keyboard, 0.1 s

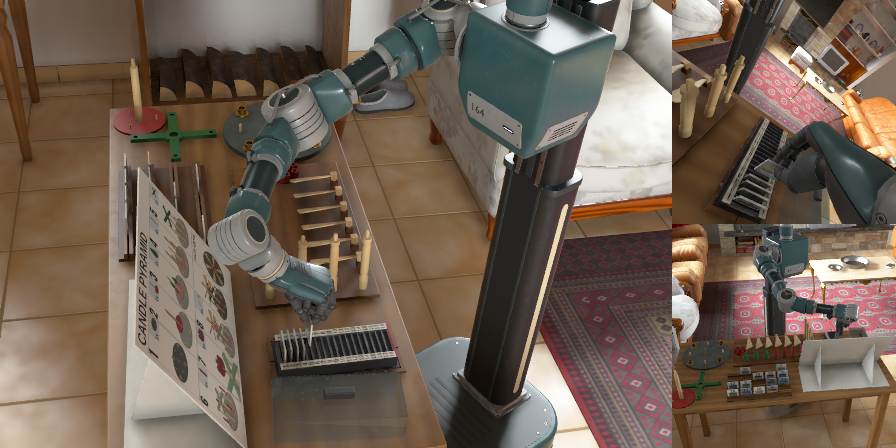R 8 1039 1039, 6 100 1, 99 -6 14, 0, tips 14 39 124, 24 52 126, 6 54 125, -10 43 56, -22 41 51. Base. Camera 1155, 3 63 78, 100 -5 0

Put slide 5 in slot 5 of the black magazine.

> f7 w1 l1
